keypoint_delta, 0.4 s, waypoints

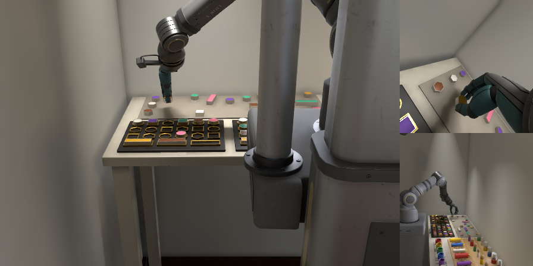R -97 375 1055, 0 100 1, -16 -1 99, 19, tips 13 24 104, 18 55 106, 4 56 105. Base. Camera 430, -1 42 91, 100 2 0

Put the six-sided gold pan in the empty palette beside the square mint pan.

R504504423504500516496500482t501511497i500491498m500497499 B500500500
